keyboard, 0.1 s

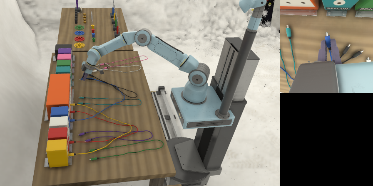R -292 1079 1496, -39 90 -17, -40 0 92, 11. Base. Camera 1138, 4 62 79, 100 -7 0

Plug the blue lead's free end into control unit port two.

> d1 r13 s15 e1 x11
